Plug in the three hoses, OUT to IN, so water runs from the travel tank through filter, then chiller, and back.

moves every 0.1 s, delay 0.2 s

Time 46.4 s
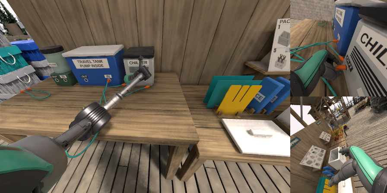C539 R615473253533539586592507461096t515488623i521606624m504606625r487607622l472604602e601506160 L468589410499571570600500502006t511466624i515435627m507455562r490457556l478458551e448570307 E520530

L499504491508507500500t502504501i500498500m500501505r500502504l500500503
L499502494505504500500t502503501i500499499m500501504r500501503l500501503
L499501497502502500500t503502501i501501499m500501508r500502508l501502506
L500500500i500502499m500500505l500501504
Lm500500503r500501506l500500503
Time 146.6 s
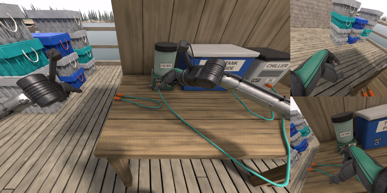C539 R518558348431567527537500593062t515495624i516598625m506544575r490540566l479539560e610552268 L420563338513567573598500483015t515475624i516431625m506457574r490459566l479461559e378557246 E500530

R455523528500496499500t500514500i500487500e461510527
R454523528500496499500t500512500i500487500e459507525
R455522528500497500500t500510500i500488500e458506523
R455524527500497500500t500509500i500496500e456507520
R457526527501497499500t500507500i500496500e455507517
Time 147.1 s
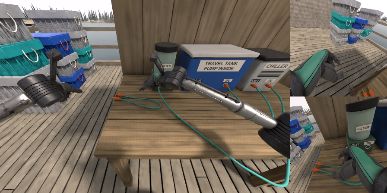C539 R496571361430568522530500595029t515516624i516576625m506544575r490540566l479539560e592558282 L420563339513567573598500483015t515475624i516431625m506457574r490459566l479461559e378557246 E500530

R459527526501497499500t500503500e455505513
R464528522500498499500t500503499i500495499e458505510
R470523519500498500500t501520494i502479494m500500497r500500498l500501498
R479518513t500505499i500495499m500500499r500499500l500500499
R487511509501499500500t501516495i502486495m500500498r500500498l500500498
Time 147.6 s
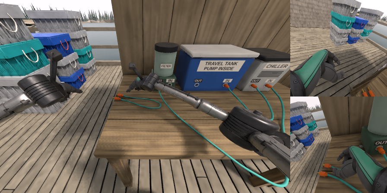C539 R475585374430569517524500597016t515525624i516568625m506544575r490540566l479539560e570561290 L420563339513567573598500483015t515475624i516431625m506457574r490459566l479461559e378557246 E500530

R494505504t499489503i498512503m500500502r500500501l501500501
hold
hold
hold
hold
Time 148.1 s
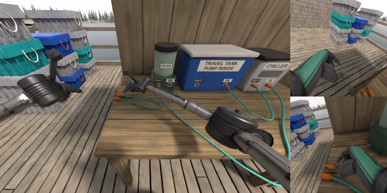C539 R468590378430570516522500597008t515531623i516563624m506544574r490540565l479539559e561562291 L420563339513567573598500483015t515475624i516431625m506457574r490459566l479461559e378557246 E500530

R496504502
R491510503
R486517504
R484520505
R486520505
